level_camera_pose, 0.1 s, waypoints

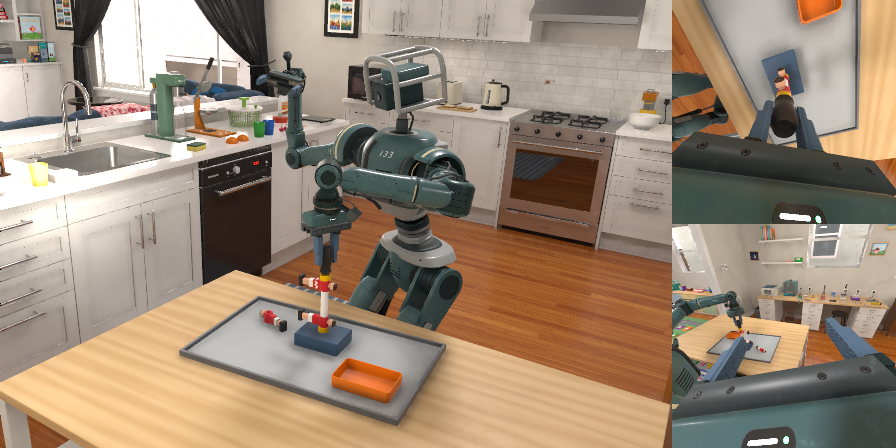R -192 235 2082, -24 7 -97, -95 -21 22, 110. L -4 555 1365, 0 100 0, -83 0 -55, 30. Base. Camera 792, 1 32 95, 100 -4 0
R452559771476507403405479522110 L499639591500600500417500445030 B500500500

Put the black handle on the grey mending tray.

R452559770 L499638591500600500452500412026
